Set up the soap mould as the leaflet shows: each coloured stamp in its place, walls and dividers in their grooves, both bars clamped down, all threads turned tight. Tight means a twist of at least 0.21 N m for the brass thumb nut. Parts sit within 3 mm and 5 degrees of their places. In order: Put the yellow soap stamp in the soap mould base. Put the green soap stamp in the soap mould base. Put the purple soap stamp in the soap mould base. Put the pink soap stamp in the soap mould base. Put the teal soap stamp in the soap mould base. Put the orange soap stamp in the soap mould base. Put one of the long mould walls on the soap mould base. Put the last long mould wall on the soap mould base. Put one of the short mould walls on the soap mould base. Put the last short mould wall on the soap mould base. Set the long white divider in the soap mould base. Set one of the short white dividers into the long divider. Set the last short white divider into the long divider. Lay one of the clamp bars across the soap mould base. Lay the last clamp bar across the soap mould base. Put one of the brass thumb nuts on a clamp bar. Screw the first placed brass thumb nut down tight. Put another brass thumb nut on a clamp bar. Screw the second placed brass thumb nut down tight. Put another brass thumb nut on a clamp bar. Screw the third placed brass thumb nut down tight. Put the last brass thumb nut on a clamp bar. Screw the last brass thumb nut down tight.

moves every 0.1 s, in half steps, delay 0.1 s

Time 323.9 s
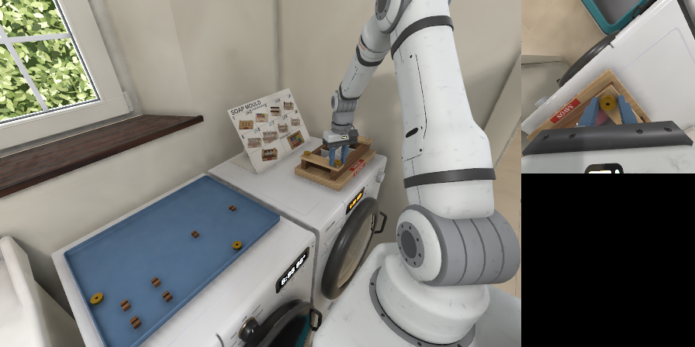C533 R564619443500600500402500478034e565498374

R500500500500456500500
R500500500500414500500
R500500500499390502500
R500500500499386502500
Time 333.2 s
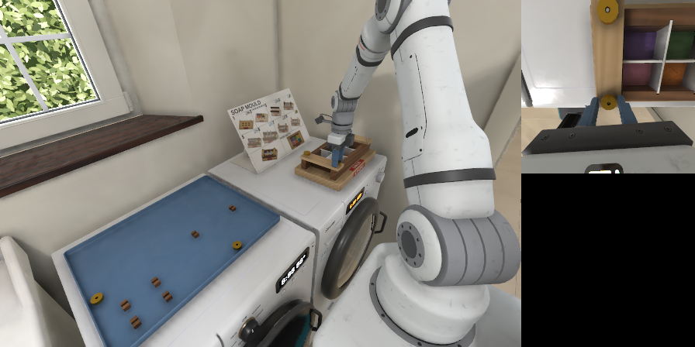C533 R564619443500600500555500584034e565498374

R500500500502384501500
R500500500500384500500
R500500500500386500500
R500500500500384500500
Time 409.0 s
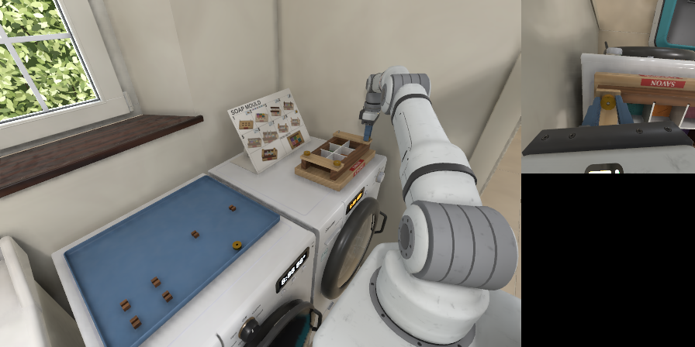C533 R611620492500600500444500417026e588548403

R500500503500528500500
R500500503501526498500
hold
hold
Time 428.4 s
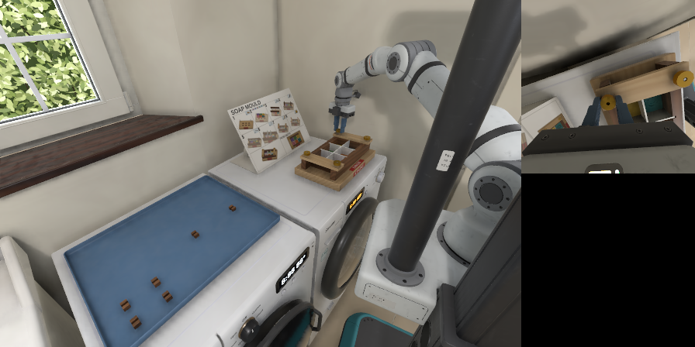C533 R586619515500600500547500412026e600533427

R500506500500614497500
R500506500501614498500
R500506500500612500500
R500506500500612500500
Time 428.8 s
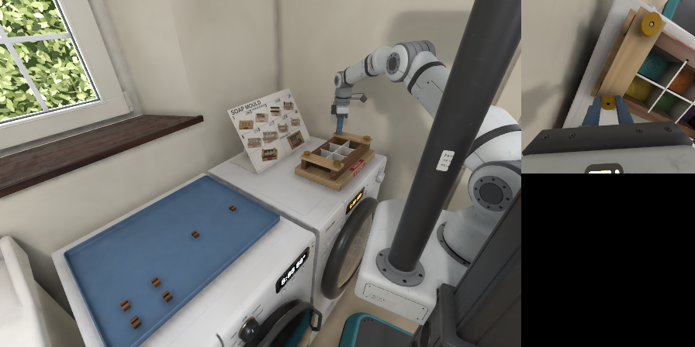C533 R586619515500600500470500404026e600533427

R500506500498614499500
R500506500498608499500
R500506500498570499500
R500506500501530498500
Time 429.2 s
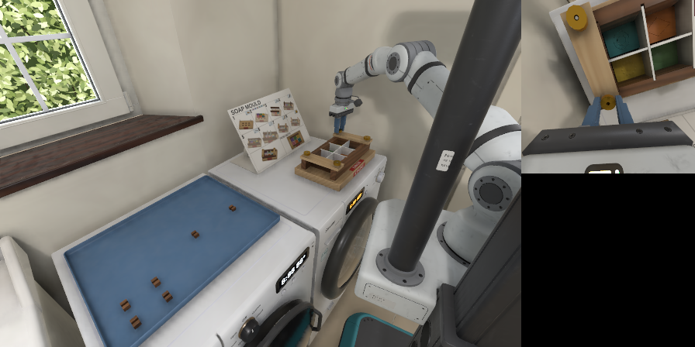C533 R586619515500600500412500452026e600533428

hold
hold
R500506500498500499510
R500506500498500499507
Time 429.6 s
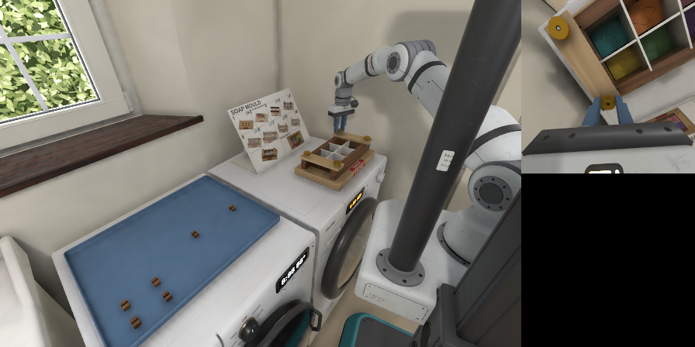C533 R586619515500600501407500464026e600532427

hold
hold
R500498500500494500500
R500498500502458501500
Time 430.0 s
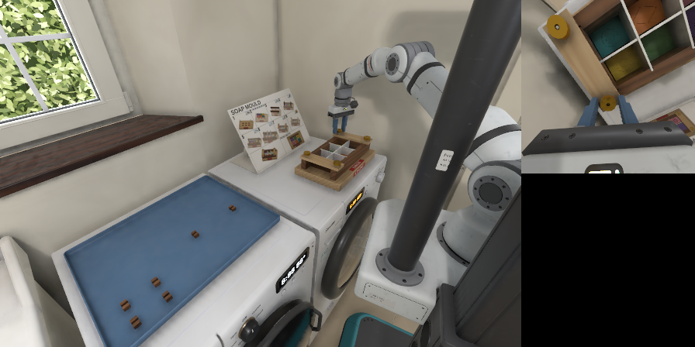C533 R586620515500600500407500464036e600533428

R500500500500418503500
R500498500499396502500
R500500500500392500500
R500500500500392500500
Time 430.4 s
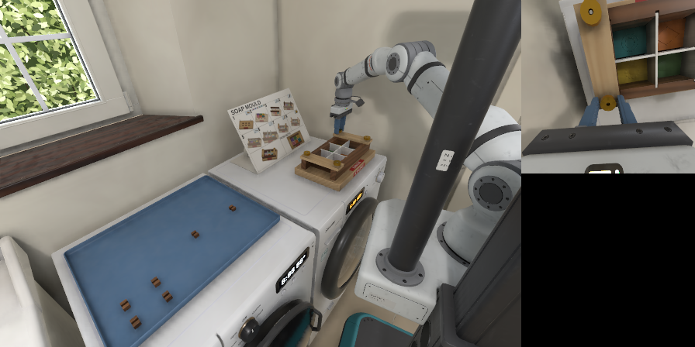C533 R586619515500600500433500426033e600533428

R500500500502390501500
R500498500499390502500
R500500500499392502500
R501500498499392502500
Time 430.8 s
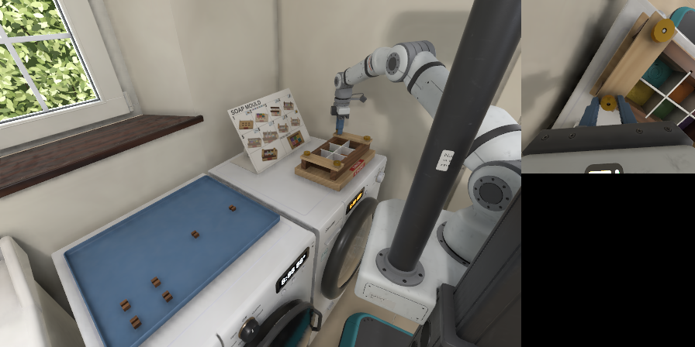C533 R586619515500600500503500400033e600533428

R501500498502392501500
R500498500502390501500
R498500499500390500500
R498500499500390500500
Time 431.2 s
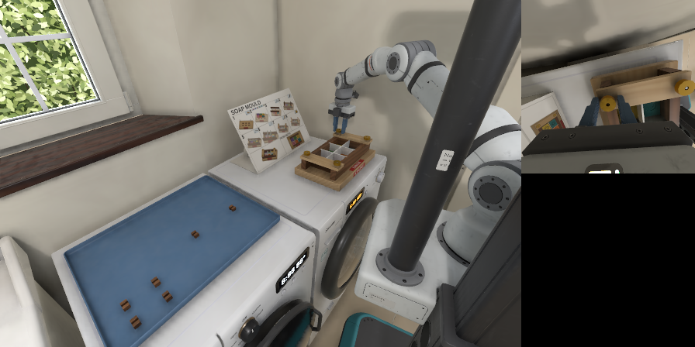C533 R586619515500600501571501429033e600532427

R498500499499392502500
R500498500499392502500
R500500500500392500500
R500500500500390500500
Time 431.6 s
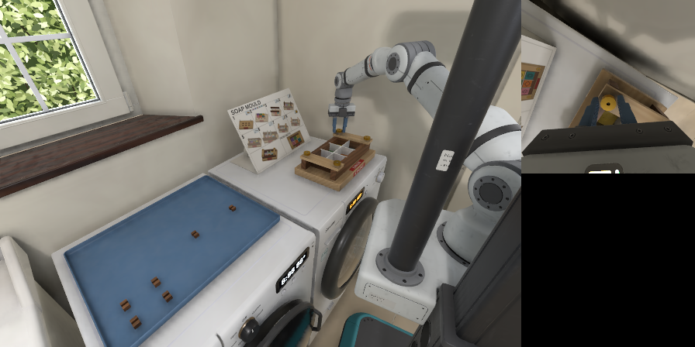C533 R586619515500600500600500498033e600533428

R500498500500390500500
R500500500499392502500
R500500500500392503500
R500500500502392501500
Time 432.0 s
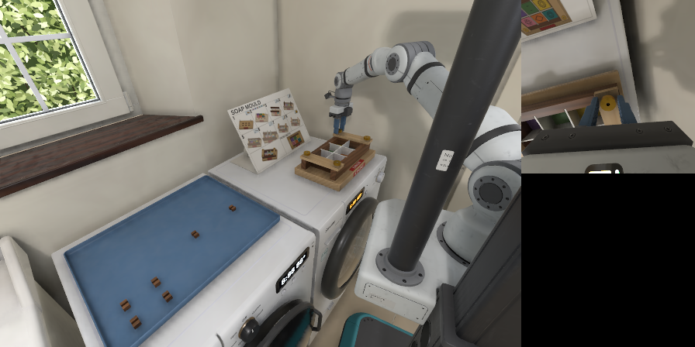C533 R586619515500600500574500568033e600533428

R500498500502398501500
R500500497500432500500
R501500498
hold
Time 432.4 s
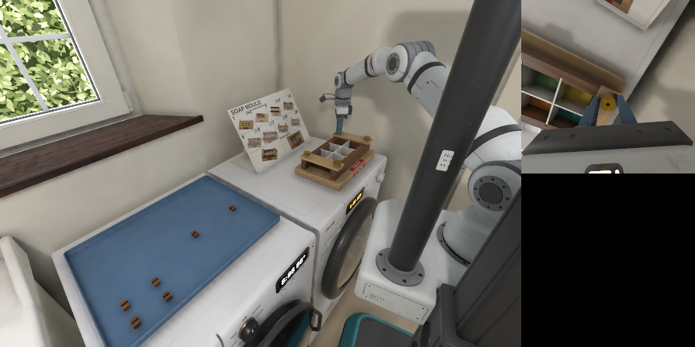C533 R586619515500600500517500599033e600533428

R500498500500500500466
hold
hold
hold
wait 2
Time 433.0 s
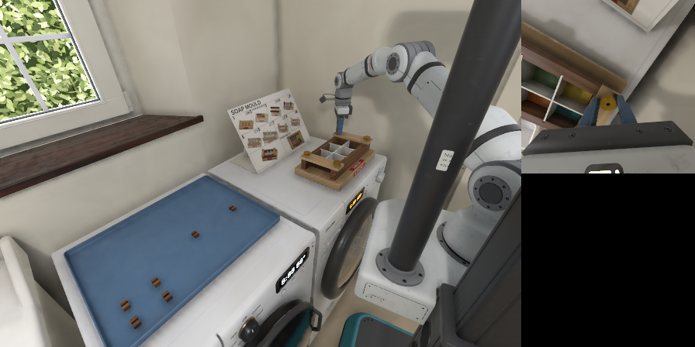C533 R586619515500600500515500599033e600533428

hold
hold
R500500500500508500500
R500500500500544500500
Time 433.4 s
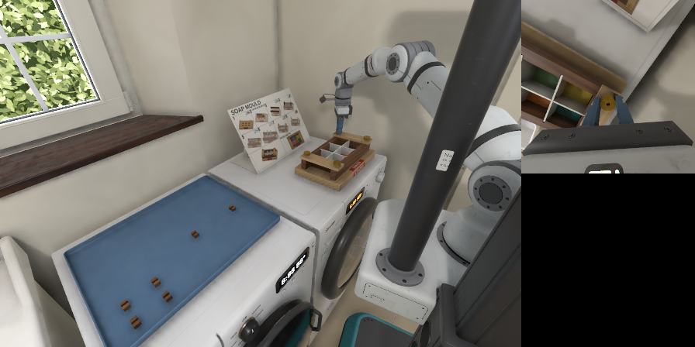C533 R586619515500600500515500599026e600533428

R500500500500582500500
R500500500500604497500
R500500500500608497500
R500500500501608498500
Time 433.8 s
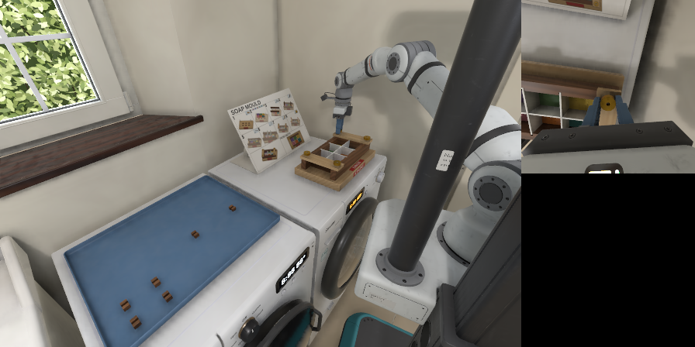C533 R586619515500600500558500581026e600533428

R500500500500608500500
R500500500500608500500
R500500500500610497500
R500500500500610497500
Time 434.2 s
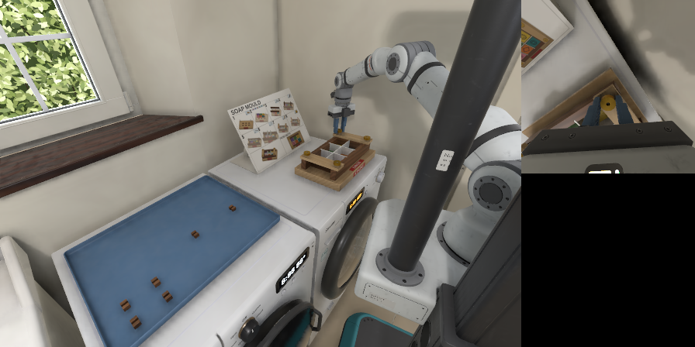C533 R586619515500600500598500520026e600533428

R500500500501610498500
R500500500501608498500
R500500500500608500500
R500500500500608500500
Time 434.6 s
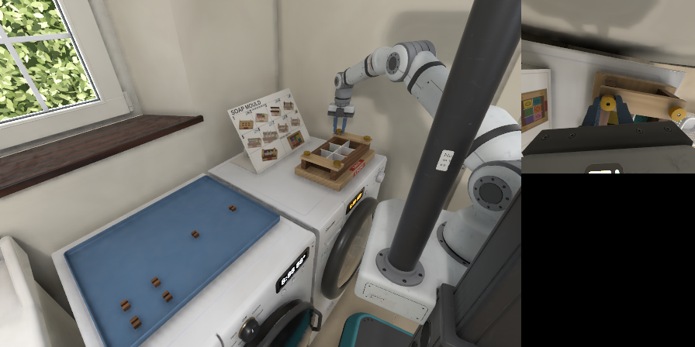C533 R586620515500600500584500446026e600533427

R500500500498610499500
R500500500498610499500
R500500500498610499500
R500498500500608497500
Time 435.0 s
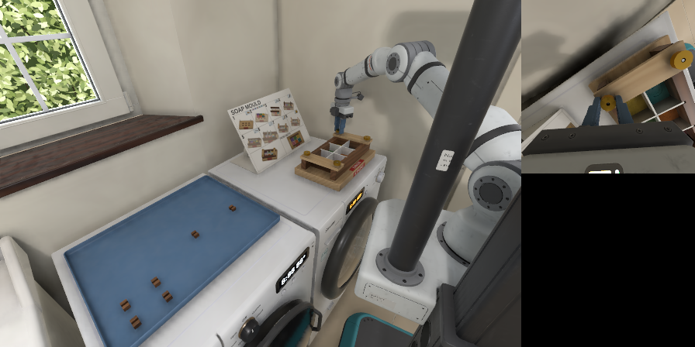C533 R586620515500600500524500403026e600533428

R500498500500608497500
R500498500500610500500
R500498500500610500500
R500498500501608498500
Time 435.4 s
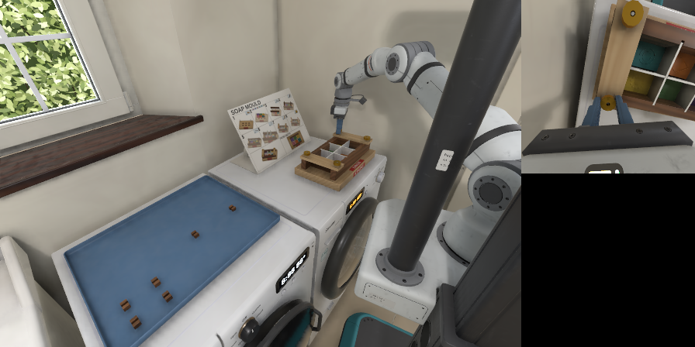C533 R586620515500600500450500413026e600533428

R500498500500602497500
R500498500500568500500
R500498500500528500500
hold
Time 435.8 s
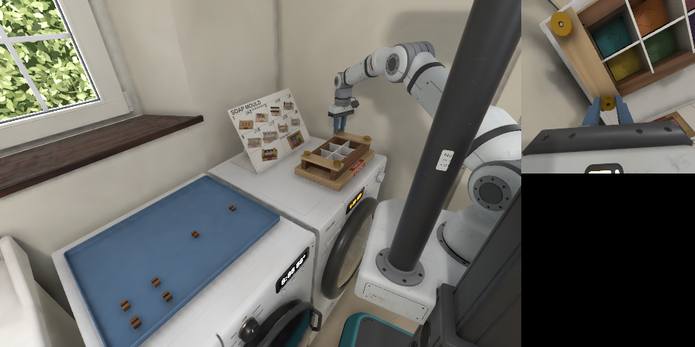C533 R586620515500600500408500462026e600533428

hold
R500498500500500500510
R500498500500500500508
hold
hold
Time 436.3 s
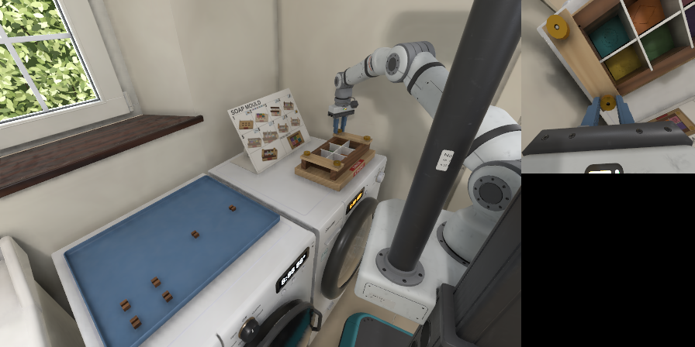C533 R586619515500600500407500464033e600533428

R500500500500492500500
R500500500500458500500
R500500500500418500500
R498500499500396500500
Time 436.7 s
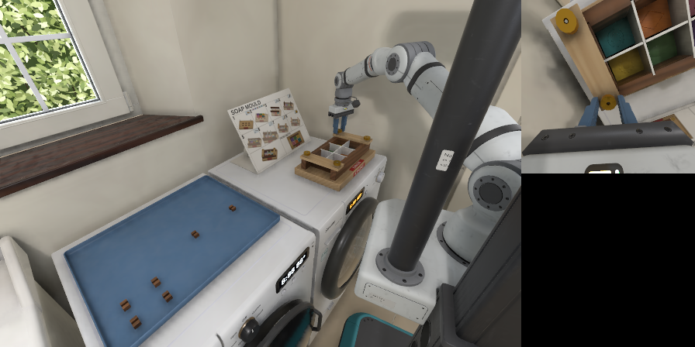C533 R586619515500600500415500447034e600533428

R498500499502392501500
R501500498502392501500
R501500498499392502500
R500500500499390502500
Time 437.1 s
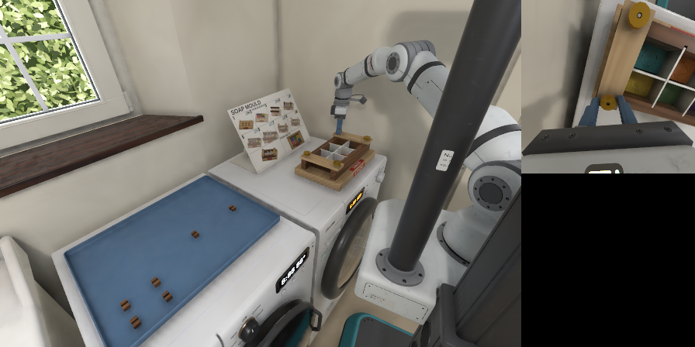C533 R586620515500600501474501403034e600533427

R500500500499390502500
R500498500500392500500
R501498498500392500500
R500500500502390501500
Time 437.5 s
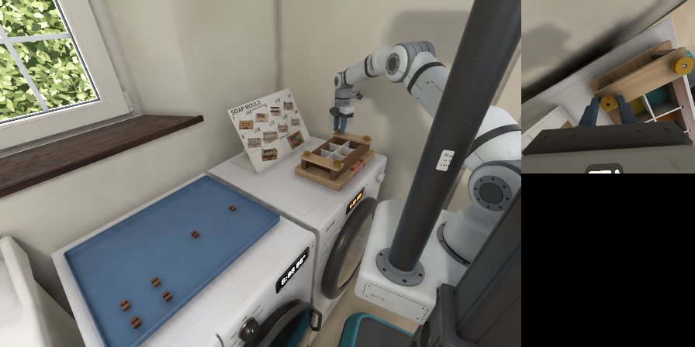C533 R586619515500600500548500412034e600533428

R500500500500390503500
R500500500499392502500
R500500500500392500500
R498500499500392500500
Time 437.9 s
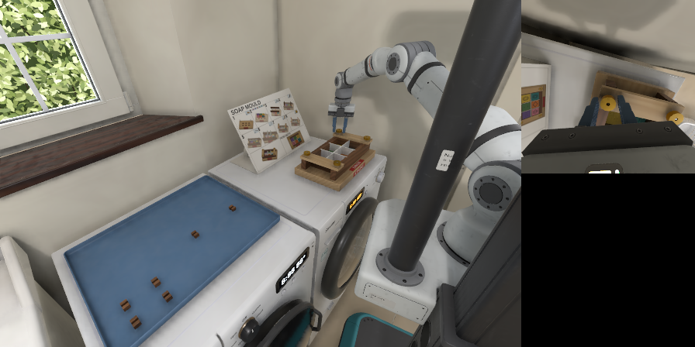C533 R586620515500600500595500470034e600533428

R498498499500390500500
R500498500500390500500
R500500500499392502500
R501500498499392502500
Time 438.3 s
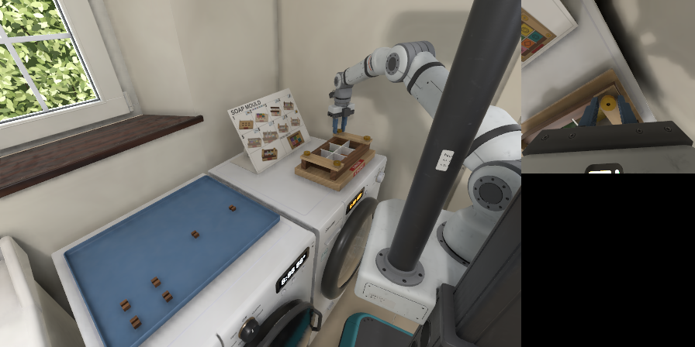C533 R586619515500600500590500544034e600533428

R501500498502392501500
R500500500502390501500
R500498500500398500500
R500500500500434500500
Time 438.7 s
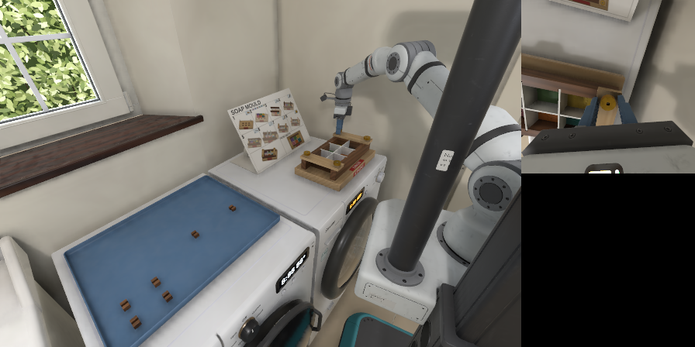C533 R586619515500600500535500594034e600533427

R500500500500472500500
hold
R500498500500500500466
hold
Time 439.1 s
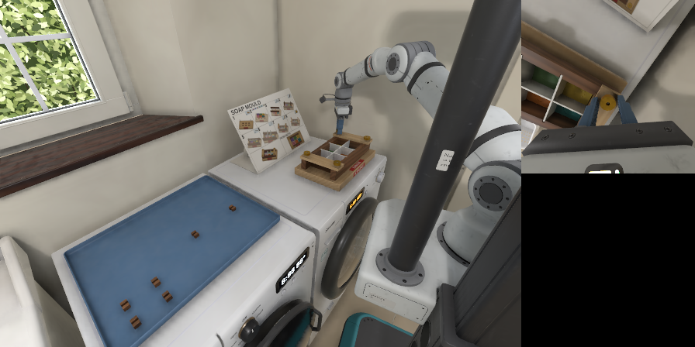C533 R586620515500600500515500599034e600533428

hold
R500500500
R500500500500508500500
R500500500500542500500
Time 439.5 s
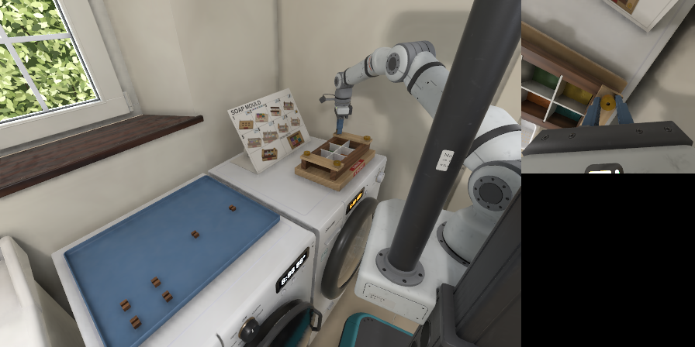C533 R586619515500600500515500599026e600533428

R500500500500582500500
R500500500500604500500
R500500500498608499500
R500500500500608497500
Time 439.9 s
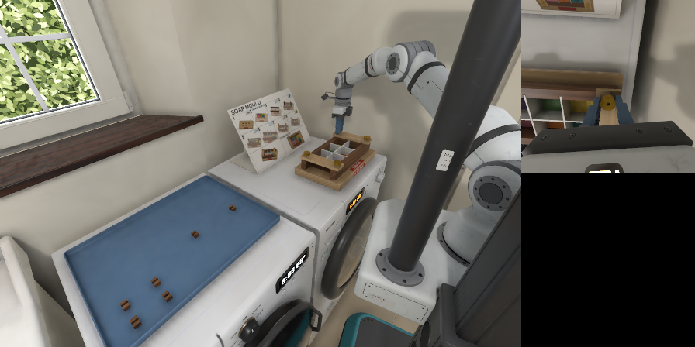C533 R586619515499600500565500576026e600533428

R500500500500610497500
R500500500501610498500
R500500500501608498500
R500500500501608498500
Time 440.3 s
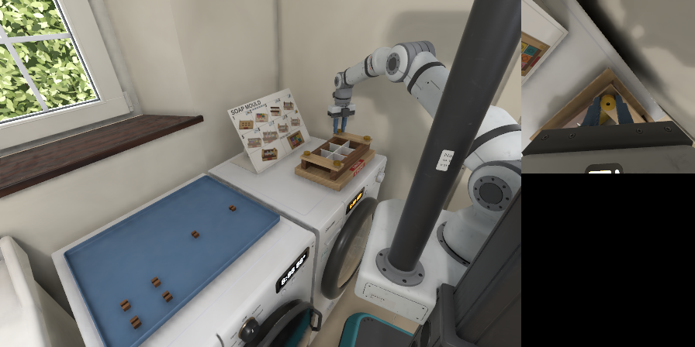C533 R586620515500600500600500510026e600533428

R500500500498610499500
R500500500498610499500
R500500500500608497500
R500498500500608497500
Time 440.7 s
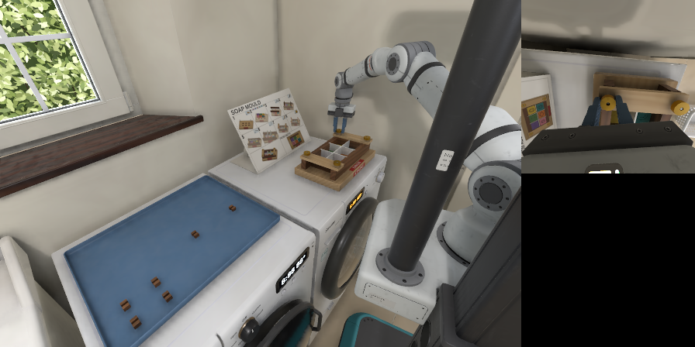C533 R586620515499600500579500438026e600533428

R500498500500610497500
R500498500501610498500
R500498500501608498500
R500498500500608500500
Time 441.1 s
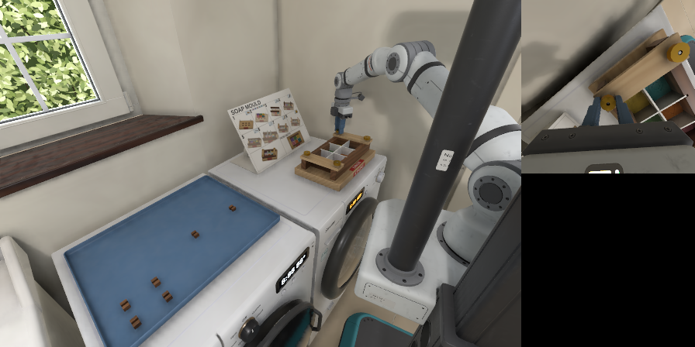C533 R586620515500600500515500401026e600533428

R500498500500610500500
R500498500500610497500
R500498500498608499500
R500498500500608500500
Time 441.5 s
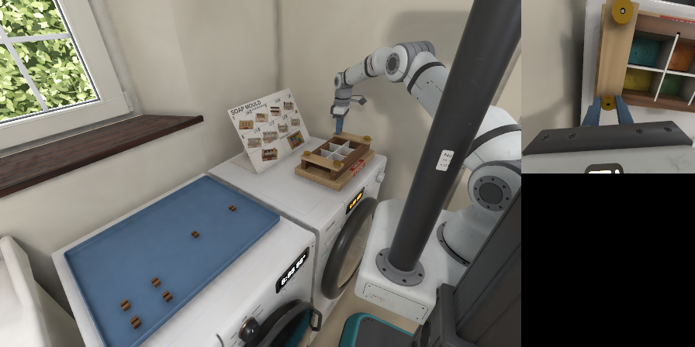C533 R586620515500600500442500418026e600533428

R500498500501602498500
R500498500501568498500
hold
hold
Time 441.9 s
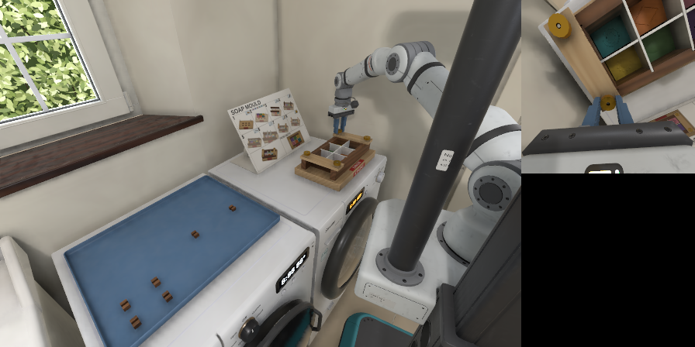C533 R586620515500600500407500463026e600533428

R500498500500500500500
hold
hold
R500498500500500500510
R500498500500500500508
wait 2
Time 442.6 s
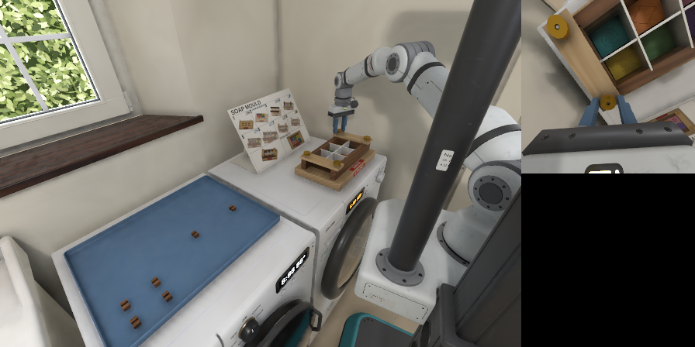C533 R586619515500600500407500464035e600533428

R500500500500478500500
R500500500500436500500
R500500500500404500500
R498500499500392500500
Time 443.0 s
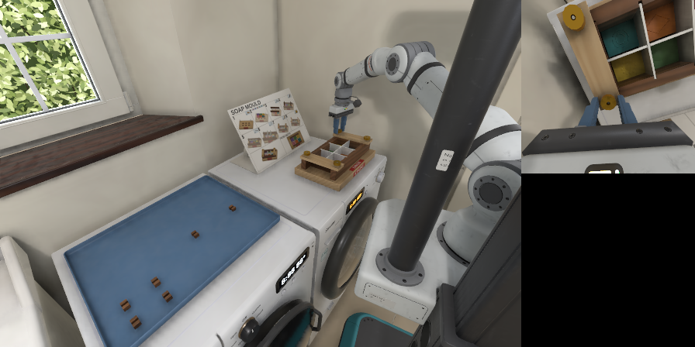C533 R586619515500600500420500439034e600533428

R500500500502392501500
R501500498500392503500
R501500498499392502500
R500500500500390500500
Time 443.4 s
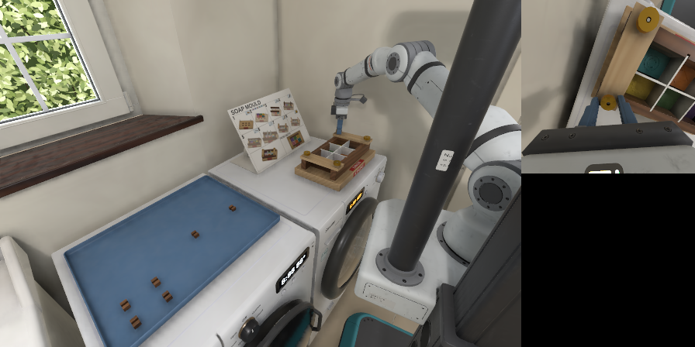C533 R586620515500600500484500401034e600533428

R498500499500390500500
R498498499499392502500
R500498500499392502500
R500500500500392500500
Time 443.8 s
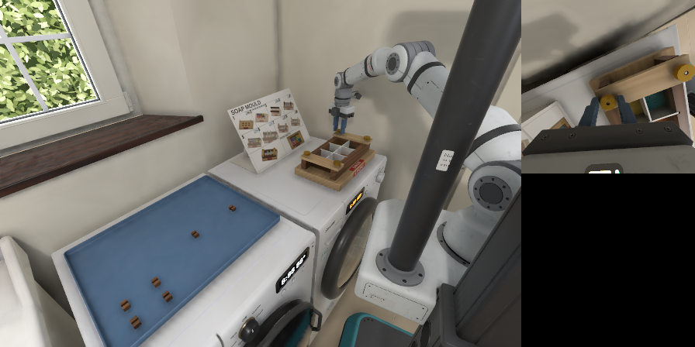C533 R586619515500600500556500417034e600533428

R501500498502390501500
R500498500499390502500
R500498500499392502500
R500500500500392500500
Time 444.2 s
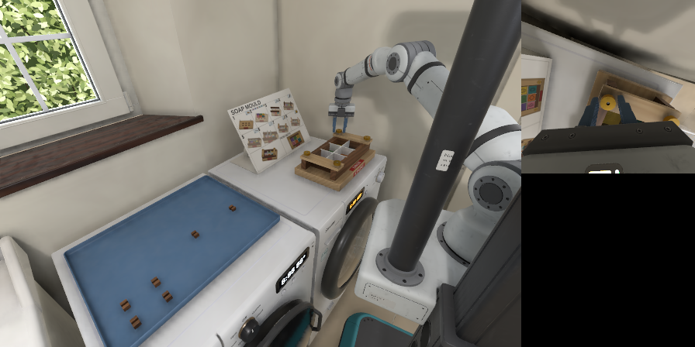C533 R586619515500600500598500479034e600533428

R500500500502392501500
R500500500500390500500
R500500500499390502500
R498500499499390502500
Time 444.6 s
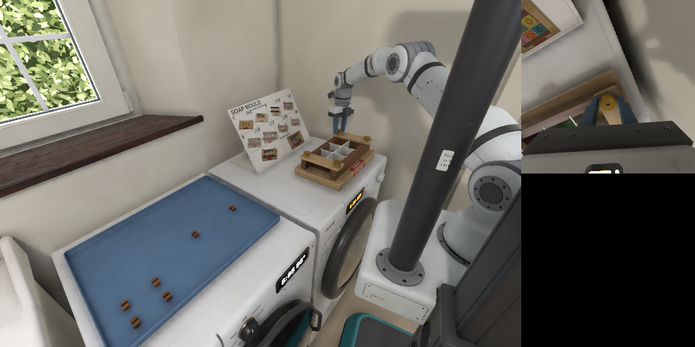C533 R586620515500600500585500553034e600533428

R501498498502392501500
R500500500502392501500
R500500500500414500500
R500500500500454500500
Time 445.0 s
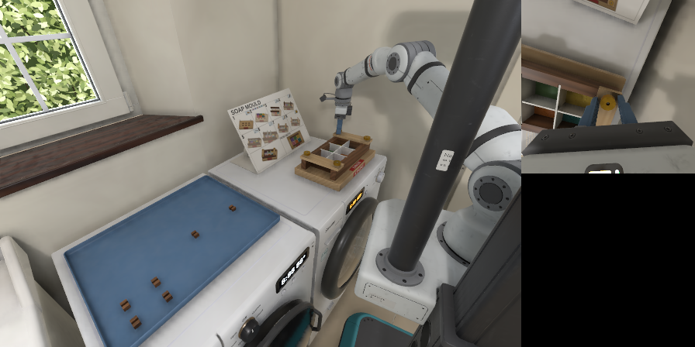C533 R586619515500600500526500596034e600533428

hold
hold
R500500500500500500466
R500500500
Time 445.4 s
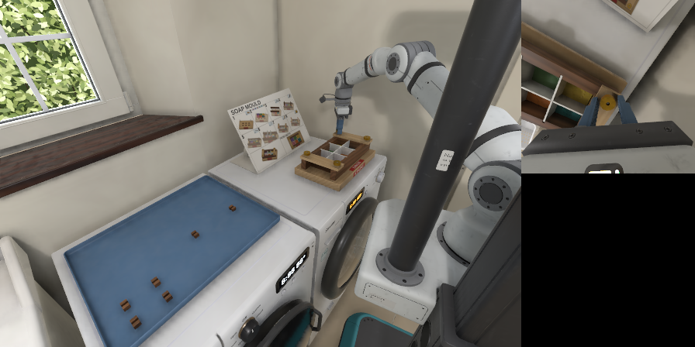C533 R586619515500600500515500599034e600533428

hold
R500498500500502500500
hold
hold
